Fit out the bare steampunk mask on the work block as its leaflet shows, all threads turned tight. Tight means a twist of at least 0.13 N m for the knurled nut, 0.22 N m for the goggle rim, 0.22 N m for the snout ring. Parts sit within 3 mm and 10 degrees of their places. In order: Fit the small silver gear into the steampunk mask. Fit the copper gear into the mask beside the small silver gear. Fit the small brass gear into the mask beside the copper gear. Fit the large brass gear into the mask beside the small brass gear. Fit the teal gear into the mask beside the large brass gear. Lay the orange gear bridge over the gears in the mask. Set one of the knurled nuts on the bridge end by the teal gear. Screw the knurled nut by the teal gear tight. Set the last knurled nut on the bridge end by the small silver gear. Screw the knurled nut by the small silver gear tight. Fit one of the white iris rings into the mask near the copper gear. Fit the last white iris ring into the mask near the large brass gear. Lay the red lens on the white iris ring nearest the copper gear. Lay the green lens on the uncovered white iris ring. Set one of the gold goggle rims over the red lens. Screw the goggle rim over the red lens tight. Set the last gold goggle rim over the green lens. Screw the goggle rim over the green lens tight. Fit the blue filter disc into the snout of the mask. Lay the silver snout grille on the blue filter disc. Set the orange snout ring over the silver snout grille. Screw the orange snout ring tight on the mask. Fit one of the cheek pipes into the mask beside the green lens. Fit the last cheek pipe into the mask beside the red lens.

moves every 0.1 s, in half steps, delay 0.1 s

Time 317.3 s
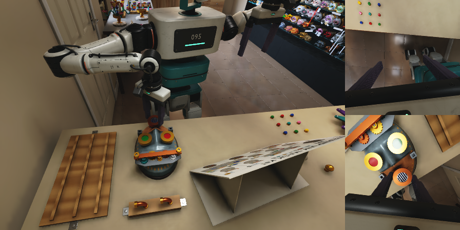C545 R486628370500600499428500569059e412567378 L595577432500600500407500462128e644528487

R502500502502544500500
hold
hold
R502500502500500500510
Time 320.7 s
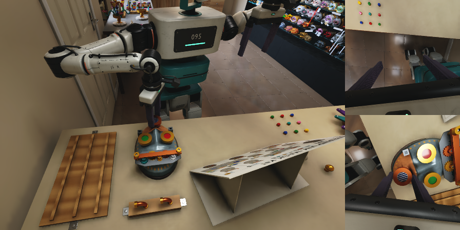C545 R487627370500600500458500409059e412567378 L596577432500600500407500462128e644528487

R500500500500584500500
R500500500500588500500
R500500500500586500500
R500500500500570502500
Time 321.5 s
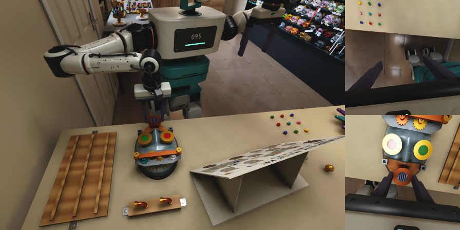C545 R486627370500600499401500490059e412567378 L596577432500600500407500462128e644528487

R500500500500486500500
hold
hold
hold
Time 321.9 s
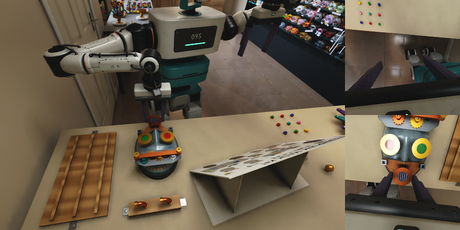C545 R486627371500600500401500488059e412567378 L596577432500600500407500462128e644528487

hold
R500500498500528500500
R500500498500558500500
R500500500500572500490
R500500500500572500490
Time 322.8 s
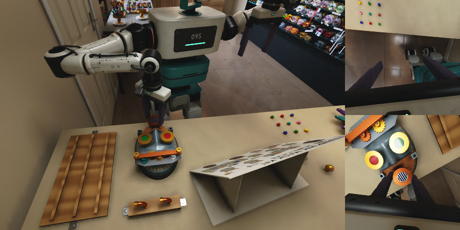C545 R486627370500600500420500560060e412568378 L596577432500600500407500462128e644528487

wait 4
R500500500500502500510
R500500500500502500507
hold
hold
hold
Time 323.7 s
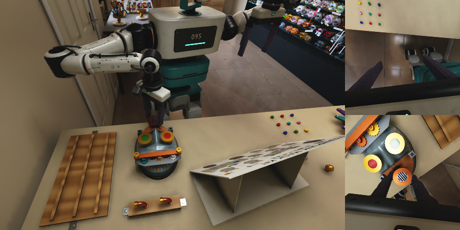C545 R486627370500600500422500562065e412568378 L596577432500600500407500462128e644528487

hold
R500492496
R499476490
R499468468500504500460
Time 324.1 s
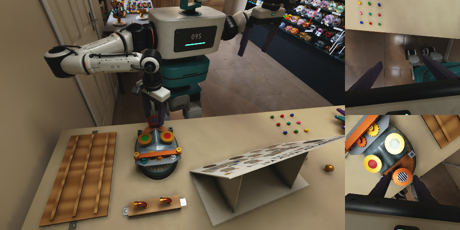C545 R486626370500600500422500563066e413567378 L596577432500600500407500462128e644528487

R498470438500508500460e507486493 Le500500500
R496480414502516498478e511490491
R495486402502524498500e517496486
R495492398500530498500e524498482
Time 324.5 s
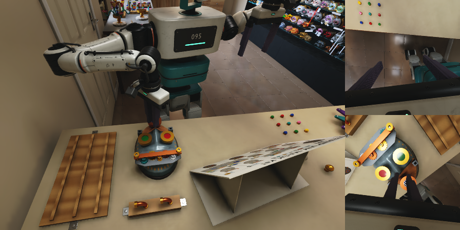C545 R486620355501600501428500570024e415565375 L596577432500600500407500462128e644528487

R497494396500532498500e528496479
R496496394500532498500
R496500394498532498500
R496506394498532498500
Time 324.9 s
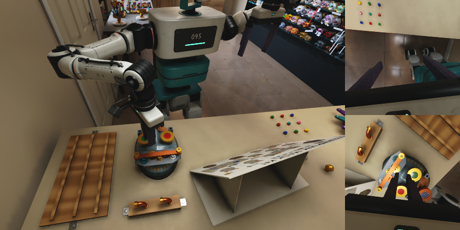C545 R485619332502600502447499585024e423565370 L596577432500600500407500462128e644528487

R496510394498532498500
R497520396498532498500
R497532400498532498500
R496542408498528498500
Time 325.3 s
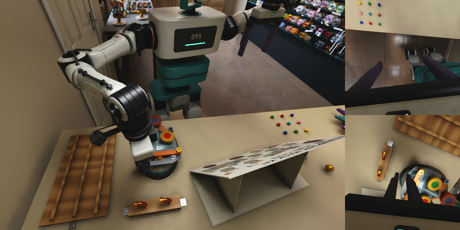C545 R484622309505600502470499595024e435566364 L596577432500600500407500462128e644528487

R497548418498520498500
R498546438498512500500
R498538460
R500526480496502500500
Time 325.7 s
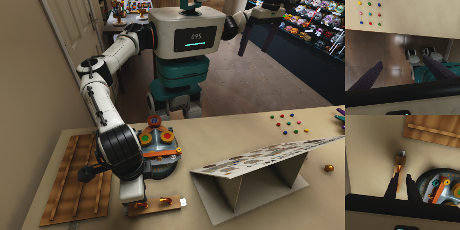C545 R483632293506600502483499598024e448569360 L596577432500600500407500462128e644528487

hold
hold
hold
hold
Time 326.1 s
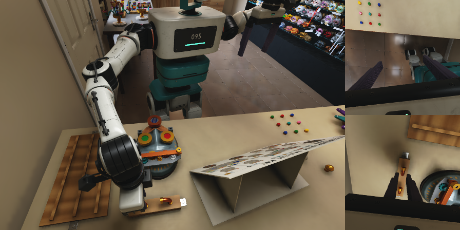C545 R483634292506600501483500599024e448570360 L596577432500600500407500462128e644528487

R500512500
R502524500500502500500
R504536500e504510500
R504542502e504510498
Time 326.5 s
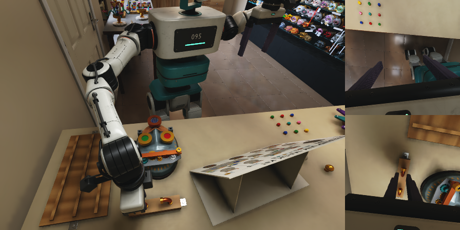C545 R484637292506600500484501599024e449571360 L596577432500600500407500462128e644528487

R502536502
R500528500
R500514500
R500504500
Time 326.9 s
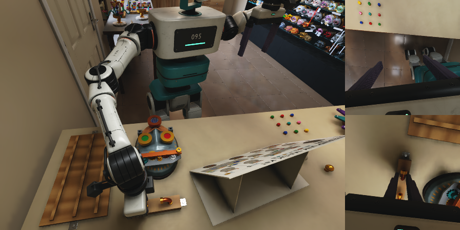C545 R484645292506600501484500599024e449574360 L596577432500600500407500462128e644528487

hold
R500500500500500500484
hold
hold
hold
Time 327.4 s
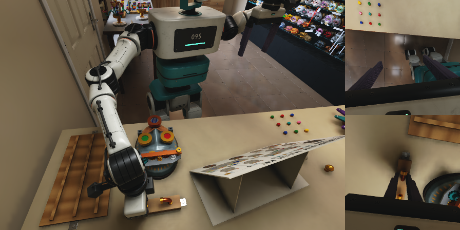C545 R484645292506600500484500599012e449574360 L596577432500600500407500462128e644528487

hold
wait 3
R500480500
R500458502
R497436514
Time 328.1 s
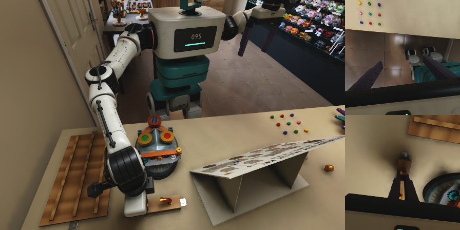C545 R484642292506600500484501599011e448572360 L596577432500600500407500462128e644528487

R495422529
R490416545
R487420559502500502500
R487430574502500504500e438474526
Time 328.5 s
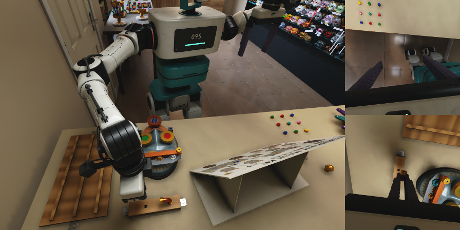C545 R482625299506600499484501599011e437566363 L596577432500600500407500462128e644528486

R484444586e433478532
R483466596502500502500
R479486602
R479494604502500502500
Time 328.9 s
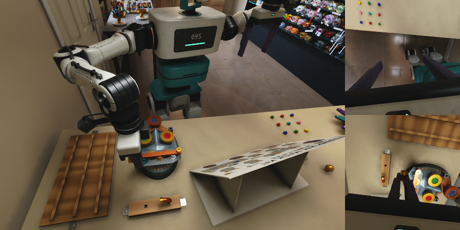C545 R479614319503600499484502599011e421563371 L596577432500600500407500462128e644528487

R479502604502500504500
R481504602
R483506598504500502500
R486506584504500502500
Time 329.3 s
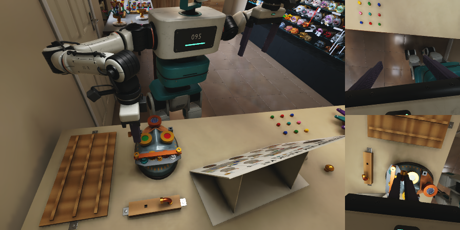C545 R474614341501600498484502599011e409564381 L596577432500600500407500462128e644528486

R490508565
R492512549
R493516537
R495530531
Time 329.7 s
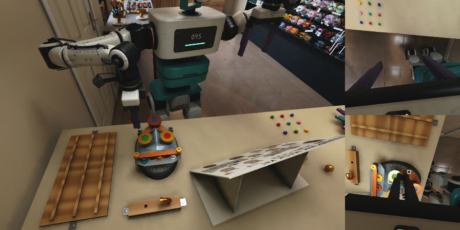C545 R471616355500600499484501599011e404565387 L596577432500600500407500462128e644528487

R496544526
R497546514
R498538504
R500522500
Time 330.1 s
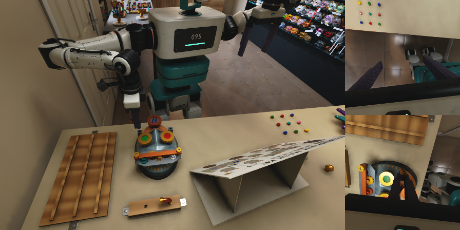C545 R471625359500600500484500599011e402567389 L596577432500600500407500462128e644528487

hold
hold
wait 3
R500502500
R500506500
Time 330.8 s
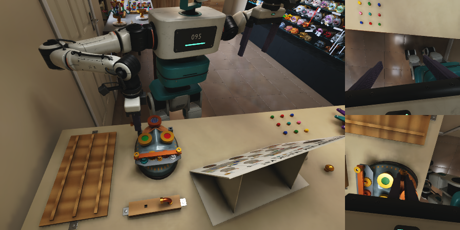C545 R471627359501600500484500599011e402567389 L596577432500600500407500462128e644528487

R498508500
R498508500
R500508502
R500508502
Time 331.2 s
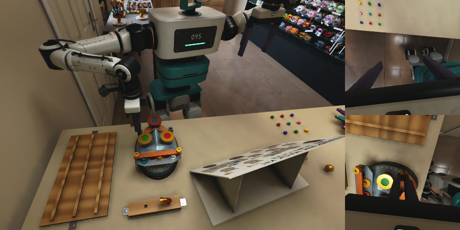C545 R471629359501600500484500599012e402567390 L596577432500600500407500462128e644528487

R500510500500500502500
R500510500
R500510500
R500508500
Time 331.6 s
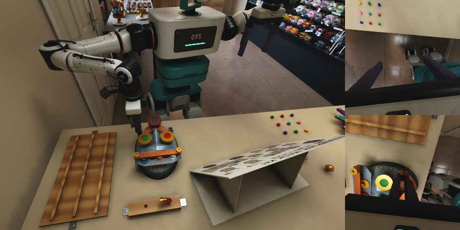C545 R471631359500600500484500599011e402568389 L596577432500600500407500462128e644528487

hold
hold
R500500500
hold
R500500500500500500510
R500500500500500500507
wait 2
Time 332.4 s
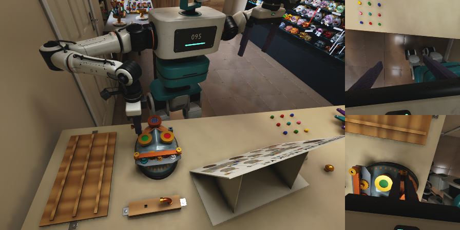C545 R471632359500600500484500599011e402568389 L596577432500600500407500462128e644528487

hold
hold
R500498500
R500482500
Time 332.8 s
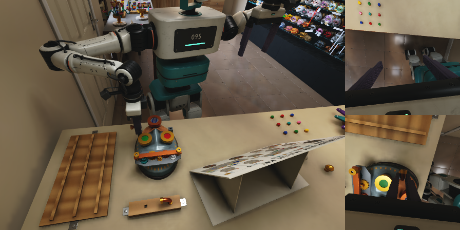C545 R471632359500600500484500599018e402568389 L596577432500600500407500462128e644528487

R500462500e500486498
R502446496
R503442492500500500506
R509458483
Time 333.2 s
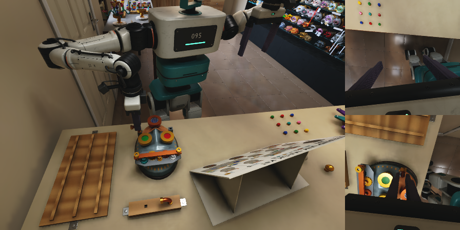C545 R471622359500600500484500599018e403565388 L596577432500600500407500462128e644528487

R514478475
R517492466
R518500460
R527502445500500498500
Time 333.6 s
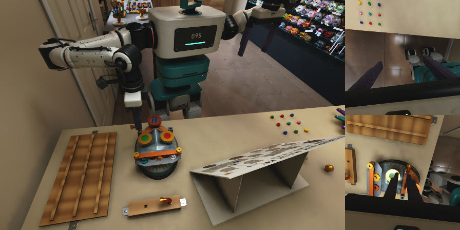C545 R474618353500600500484500599024e408565382 L596577432500600500407500462128e644528487

R536502428e542496458 Le498500500
R541504416500500498500e554496453
R544504412e558498455
R546504409498500496500e562498456
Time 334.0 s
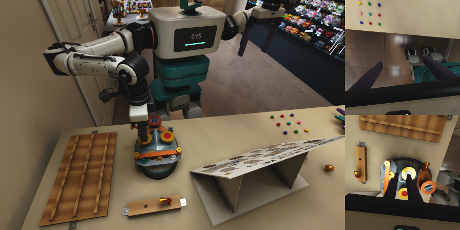C545 R482618336501600501484499599024e420564372 L596577432500600500407500462128e644528487

R546504409498500496500
R544512410
R544520412498498496500
R544530412
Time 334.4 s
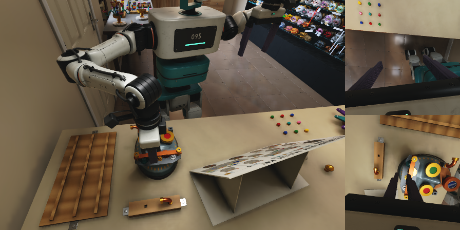C545 R492620316503600501484499599024e436565363 L596577432500600500407500462128e644528487

R543538416498500498500
R537544426498500498500
R530544437
R518538456
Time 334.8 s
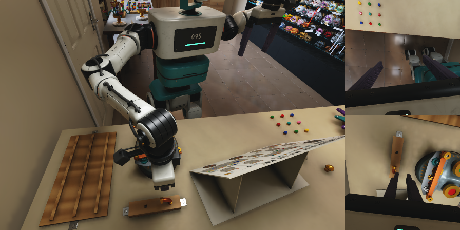C545 R501629299505600502483499599024e456568358 L596577432500600500407500462128e644528487

R510528477
R503516490
hold
hold
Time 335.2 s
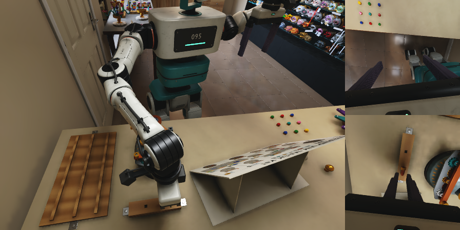C545 R503634295505600501483500599024e460569358 L596577432500600500407500462128e644528487

hold
R502512502500502500500
R502526502
R502536502e500510500
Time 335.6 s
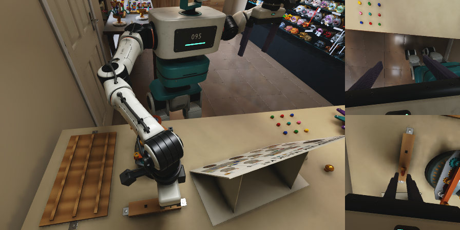C545 R503636295505600501484500599024e460571358 L596577432500600500407500462128e644528487

R504540500500502498500
R502536500
R502528502500500500500
R502514500
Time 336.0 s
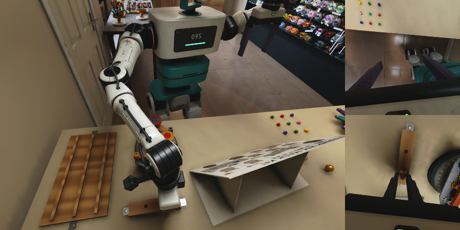C545 R504644295506600501485500599024e460574358 L596577432500600500407500462128e644528487

R500506500
hold
R500500500500500500483
hold
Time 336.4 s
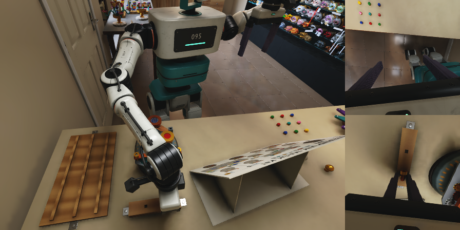C545 R504645295506600501485500599024e460574358 L596577432500600500407500462128e644528487

hold
hold
hold
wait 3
R500480500
